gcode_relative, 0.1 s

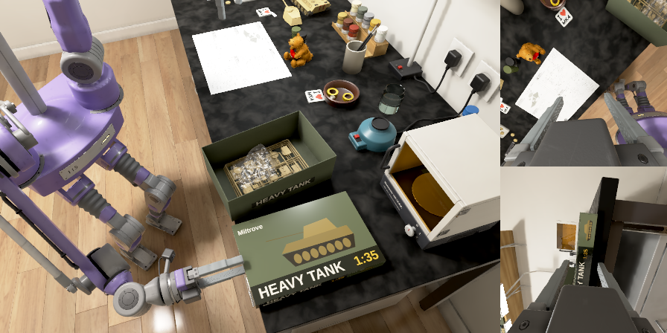R 651 -125 775, 69 72 0, 0 0 -100, 55. L 327 427 1040, 0 0 -100, 0 -100 0, 80. Camera 834 -322 1501, -33 50 -80, 87 48 -5

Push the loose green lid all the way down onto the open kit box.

T1 G91 G1 X0.0 Y0.0 Z0.0 A0.0 B0.0 C0.0 S49.8
